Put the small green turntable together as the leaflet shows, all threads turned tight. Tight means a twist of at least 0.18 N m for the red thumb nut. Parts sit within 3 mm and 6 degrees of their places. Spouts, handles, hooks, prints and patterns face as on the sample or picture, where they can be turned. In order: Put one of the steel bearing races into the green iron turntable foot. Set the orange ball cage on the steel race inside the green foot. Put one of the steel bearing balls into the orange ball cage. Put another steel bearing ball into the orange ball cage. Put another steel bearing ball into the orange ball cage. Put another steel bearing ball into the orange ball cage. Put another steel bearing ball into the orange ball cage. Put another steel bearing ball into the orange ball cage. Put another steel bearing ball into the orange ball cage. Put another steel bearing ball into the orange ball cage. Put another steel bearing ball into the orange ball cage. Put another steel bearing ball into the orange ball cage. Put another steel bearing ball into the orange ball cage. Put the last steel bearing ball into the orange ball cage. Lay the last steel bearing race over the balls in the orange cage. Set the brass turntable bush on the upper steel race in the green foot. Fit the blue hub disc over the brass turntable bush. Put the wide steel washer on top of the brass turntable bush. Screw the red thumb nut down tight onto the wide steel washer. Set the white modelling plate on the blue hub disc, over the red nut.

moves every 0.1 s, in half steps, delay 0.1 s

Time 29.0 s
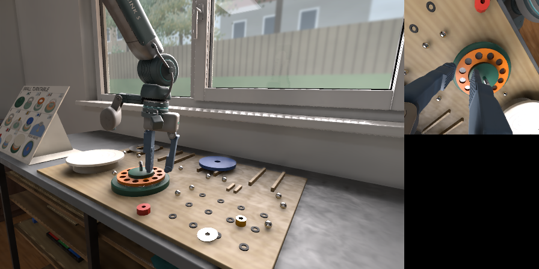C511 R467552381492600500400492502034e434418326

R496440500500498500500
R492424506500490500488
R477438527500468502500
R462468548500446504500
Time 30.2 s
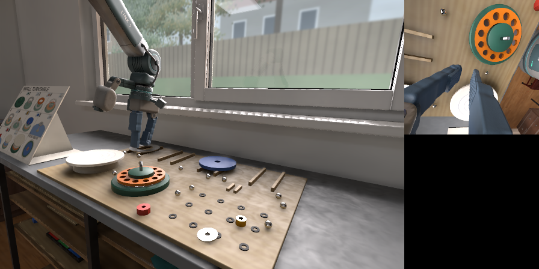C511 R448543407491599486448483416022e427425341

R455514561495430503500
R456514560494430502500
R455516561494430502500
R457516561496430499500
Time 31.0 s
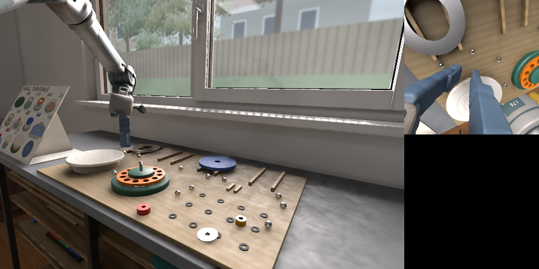C511 R429550433511597476542474413022e414443363

R467512549497446496500
R476510537498458499500
R487512523500474500500
R494514510500488500500
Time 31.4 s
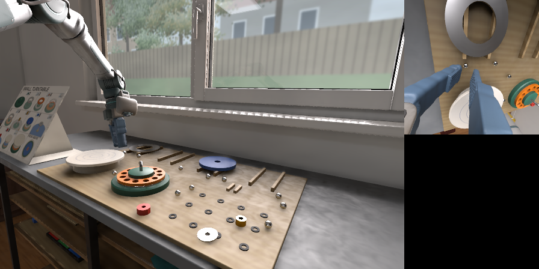C511 R423553443521596479569470434022e408451369

R499508501
hold
R501498496503500500500
hold
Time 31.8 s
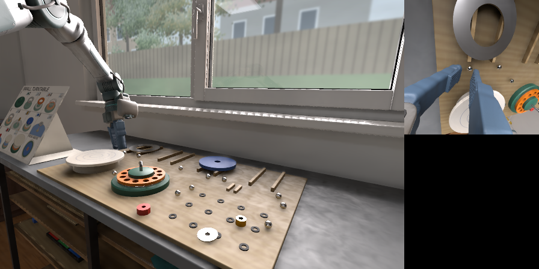C511 R422555444522596480571470436022e407453370

hold
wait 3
R503496497
hold
hold
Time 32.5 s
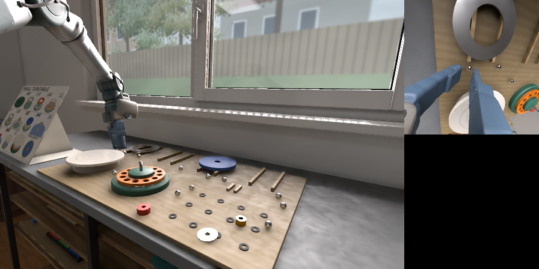C511 R423555444522596481571471436022e407452370

hold
R506504494500500500494
R507512490
R507520490
R504522493
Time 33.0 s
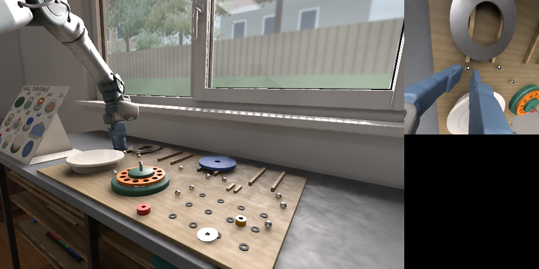C511 R423557443522596481571471436016e407452370

R504518496
R501514496
hold
R500500497
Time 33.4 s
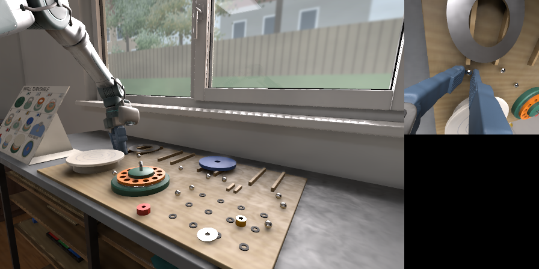C511 R424561442522596481571471436016e407453370

hold
hold
R501498499500500500492
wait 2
R500498497500500500497
hold
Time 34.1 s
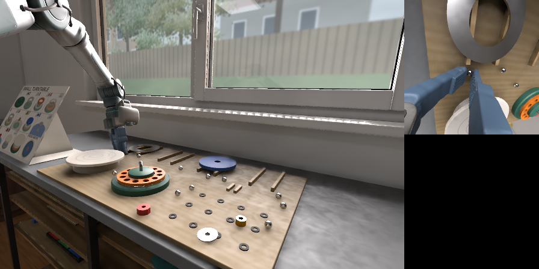C511 R424561442522596480571471436011e407454371

R500498497500500500497
R501498499500500500506
hold
hold
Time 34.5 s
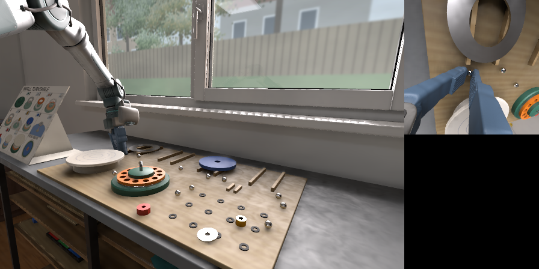C511 R424561442522596480571470436011e407454371

hold
hold
R500486497
R503470494
R511446483501500501500
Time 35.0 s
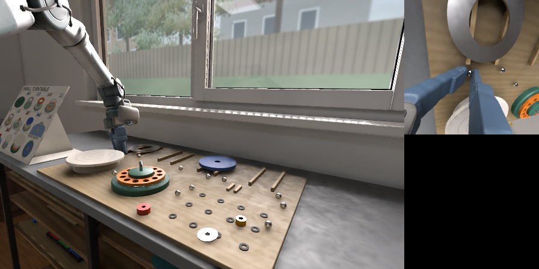C511 R424560442522596480571470436011e407454371

R521434467503500503500
R537442441504500504500
R551464418503500506500
R561478405503500506500
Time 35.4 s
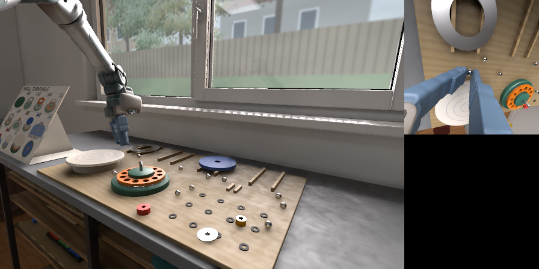C511 R429549434520596483572474436011e410443363

R563482404503500506500
R562482406506500506500
R559482406506500506500
R559482406504500504500
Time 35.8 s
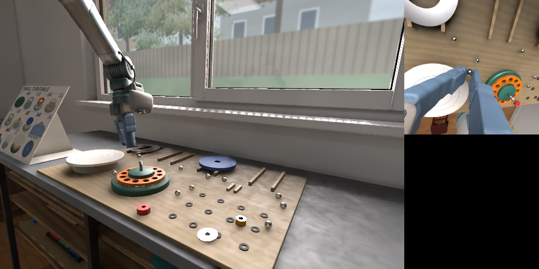C511 R442545415515598486573480435011e416429349

R560482406503502506500
R560482407503502506500
R561482405504500504500
R558482405504500504500
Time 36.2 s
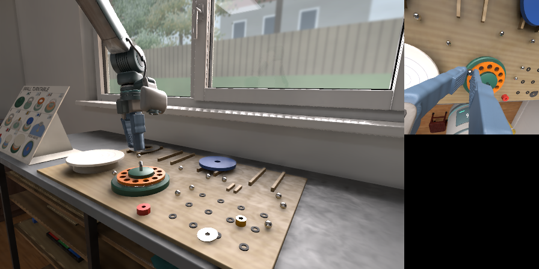C511 R455542396511599490573485434011e422419334

R558484407504500504500
R555490415504500504500
R546500426503500503500
R533518447501500501500
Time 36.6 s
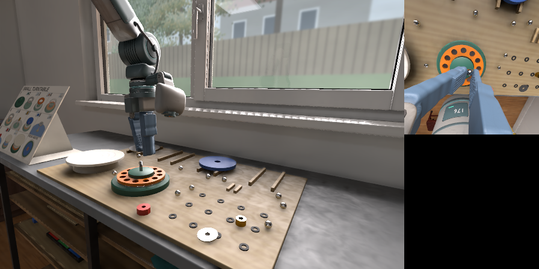C511 R467540378507600494574491433011e425413321

R518538467
R508550485
R502552496500500500500
R499540499
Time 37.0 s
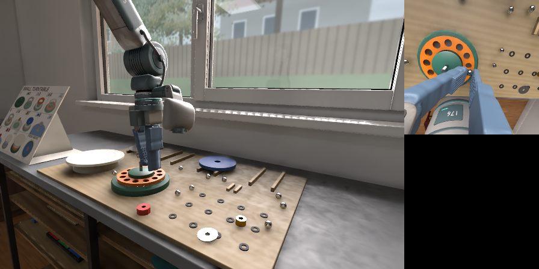C511 R471548372506600494574491433011e429414320

R497526497
hold
R499500499
hold
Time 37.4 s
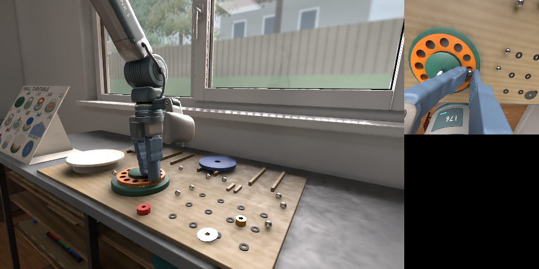C511 R470554372506600494574491433011e432417324

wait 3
R497498500
R496498501
hold
hold
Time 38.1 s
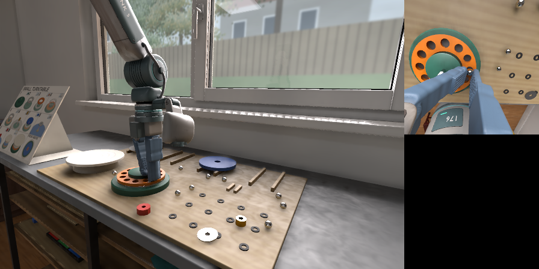C511 R470554372506600494574491433011e432417324

hold
R499498499500500500510
R499498499500500500506
hold
hold
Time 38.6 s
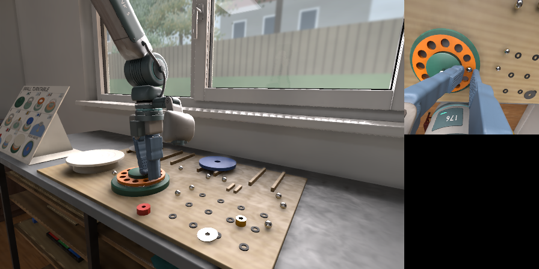C511 R470553372506600494574492433017e432416324

hold
hold
R500490497
R509480497497504497506
R534480498493514493500
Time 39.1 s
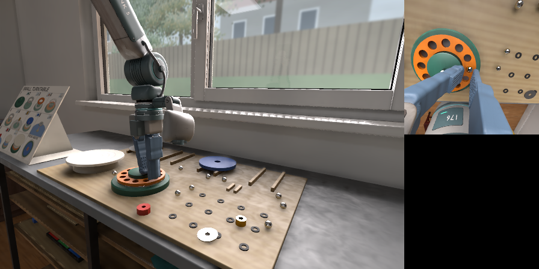C511 R470552372506600494574492433017e432416324

R561490497489526488500
R581502495486532486500
R586510495483534486500
R575512497484532488500
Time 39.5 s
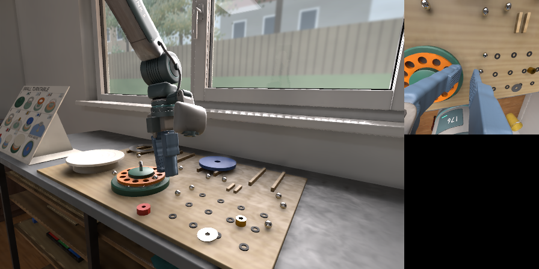C511 R484551372511598484560481422022e435419326

R560512496487526491500
R534512496492516493500
R515514497
hold
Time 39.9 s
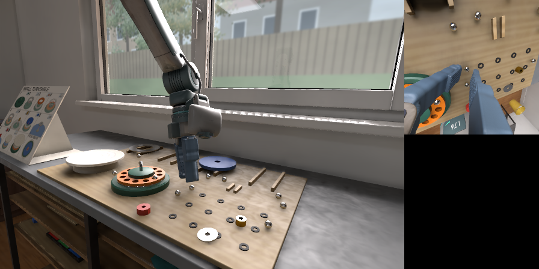C511 R494554371513596474545471416022e443426333

hold
hold
R500504500500500500494
R503512499
R503520499
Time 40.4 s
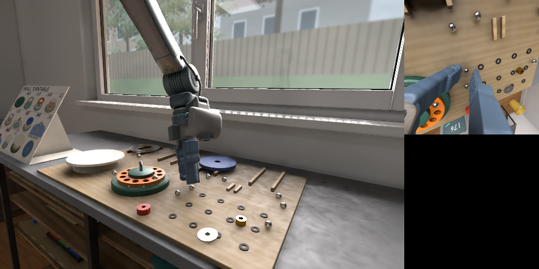C511 R495555371514596475545471416022e444427334

R503522499
R500518500
R498514499
hold
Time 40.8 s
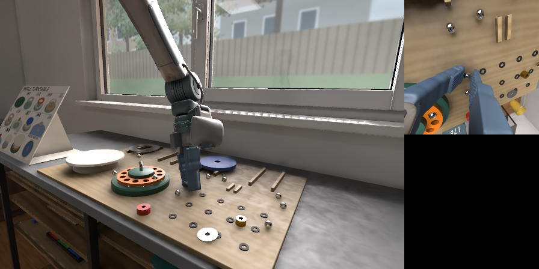C511 R496560371513596474545471416016e446429336

hold
hold
R496500498500500500492
hold
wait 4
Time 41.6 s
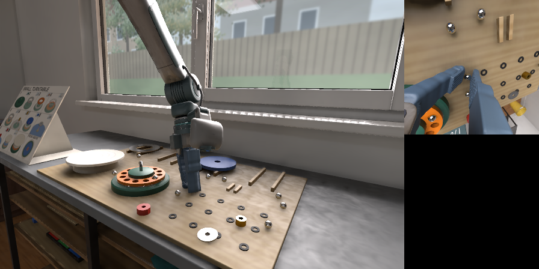C511 R496561372514596475545471416016e446430336

R496500498500500500496
hold
hold
R496500498500500500497
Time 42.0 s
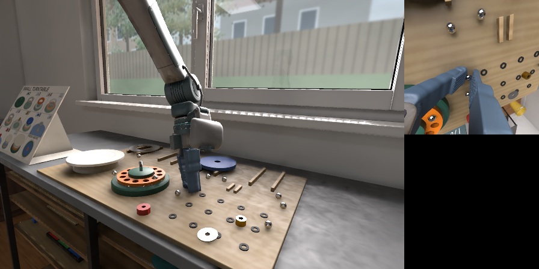C511 R496561372514596474545471416011e446430336

hold
hold
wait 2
R496490498
R490480498
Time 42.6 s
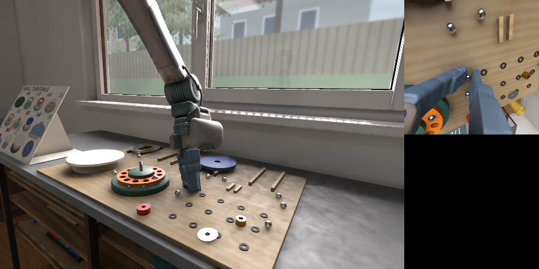C511 R496561372514596474545471416011e446430336

R473468496504500502500
R452464495509500504500
R428466493514500507500
R409472492515500510500
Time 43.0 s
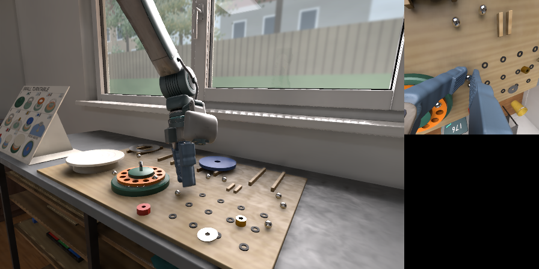C511 R491556371513597477546474415011e442425333

R406476492515500510500
R416480494515500510500
R433492496512500508500
R449502494508500506500
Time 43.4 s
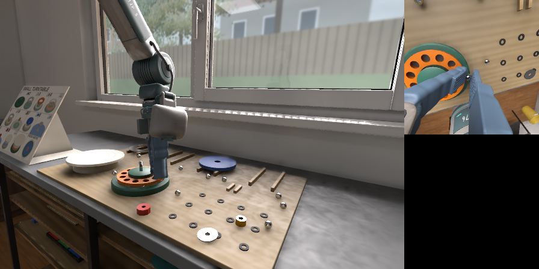C511 R473551370507599488547486413011e432417324

R471512496504500505500
R487512498
R496508498
hold
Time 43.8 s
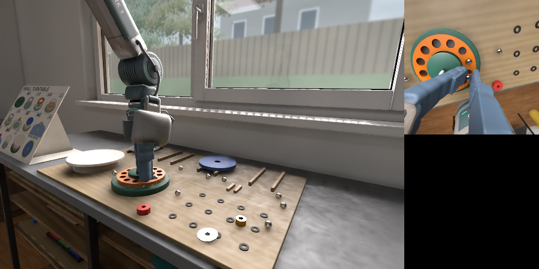C511 R466553369504600492547491412011e430416323

hold
hold
R500498500500500500506
hold
R498498499
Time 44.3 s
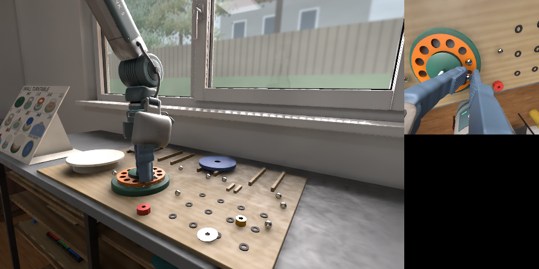C511 R466553369504600492547491412011e431416323

hold
hold
hold
hold
hold
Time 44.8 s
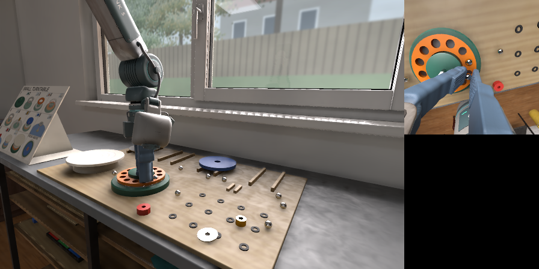C511 R467553369504600491547491412013e431416323

hold
hold
R499488502
R506476497501502498508
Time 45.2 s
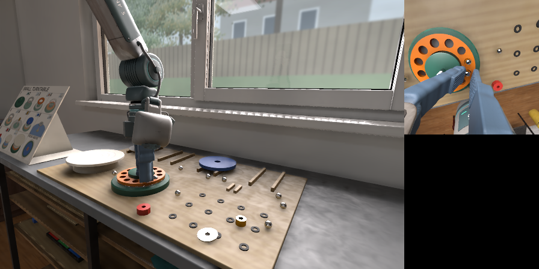C511 R467553369504600491547491412014e431416323

R531472484499508497500
R560480466496514498500
R586494455495520497500
R597502450491522496500
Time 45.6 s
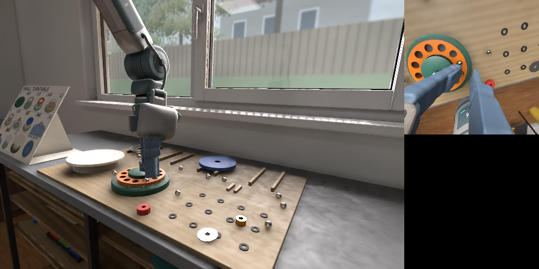C511 R473549366504599490543489410022e432415320

R601504448491524496500
R602504447491524497500
R602506445491524495500
R602506447489522495500
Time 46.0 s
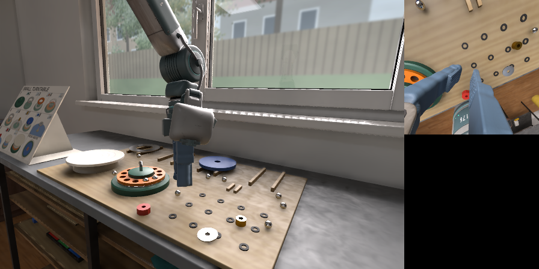C511 R494550356503599484527484405022e443419319

R601504447489522496500
R600504447490522496500
R597504449490522497500
R590504452490522497500
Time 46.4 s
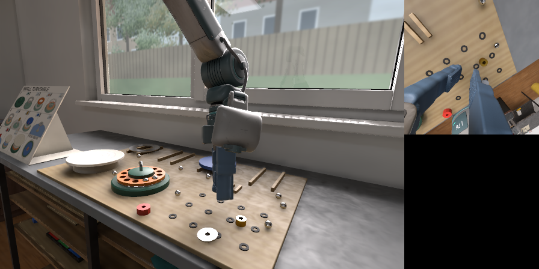C511 R515552345502597477512477403022e455425319

R575504460492518498500
R560504467494514498500
R535508478496508498500
R517512489498504498500
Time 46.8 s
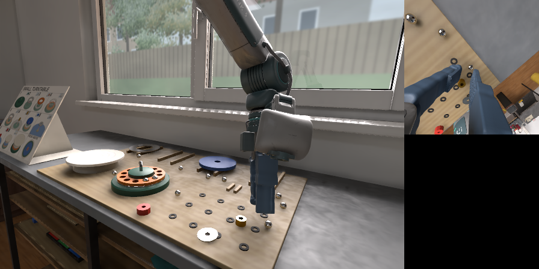C511 R531553337499596472499472404022e466433318

R504508496
hold
hold
R498504498500500500494
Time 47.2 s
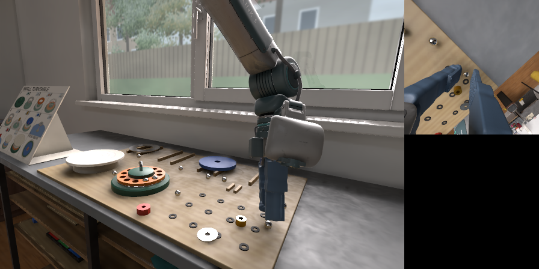C511 R534555336499596471497471404022e468435318

R499512494
R499520494
R497522494
R498518498
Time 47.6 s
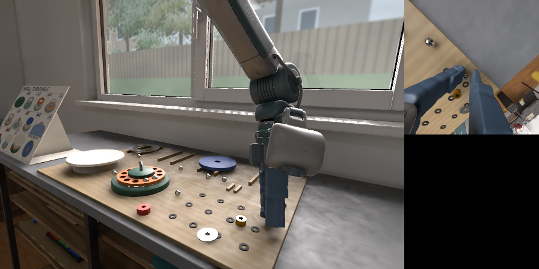C511 R534559335498596471497471404016e470436318

R498512498
hold
hold
hold
R496500498500500500492
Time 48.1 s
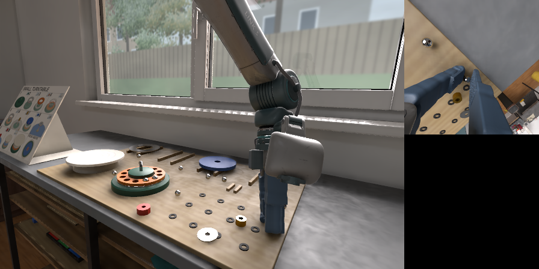C511 R534561335499596471497471404016e471437319

hold
hold
hold
hold
hold
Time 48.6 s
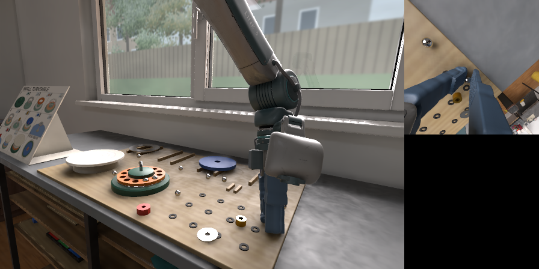C511 R534561335499596471497471404011e471437319

hold
R496500498500500500506
hold
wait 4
R496490498
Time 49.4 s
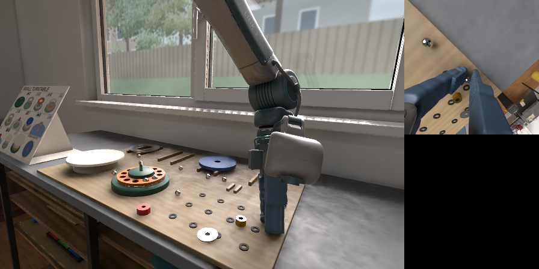C511 R534561335499596471497471404011e471437319

R488478501
R467470513502500500500
R442470525506500499500
R419476535508500499500
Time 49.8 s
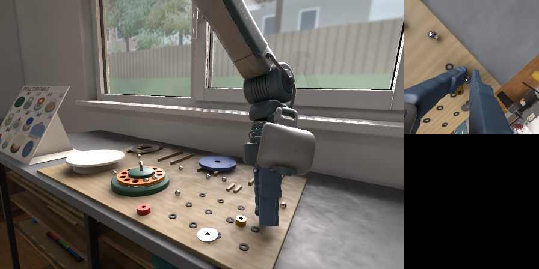C511 R530557337499596472497472404011e468434318

R405482540508500501500
R399488542508500501500
R399490544508500501500
R399490542508500501500
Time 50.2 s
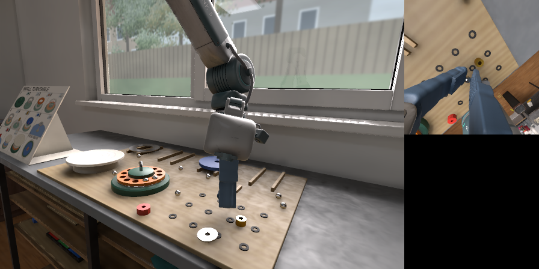C511 R511554345500597477497477403011e457426319

R399488544508500501500
R399488543510500501500
R399488543510500501500
R399488543510500501500
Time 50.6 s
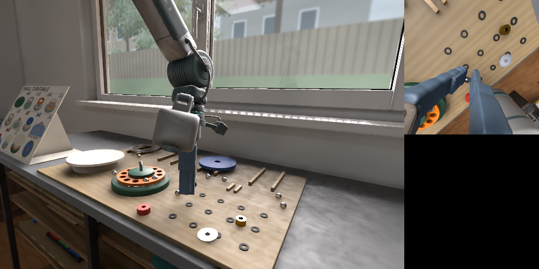C511 R490552354500598483497483402011e445420320

R401488544508500502500
R404490544508500502500
R410492539508500502500
R424500532508500502500
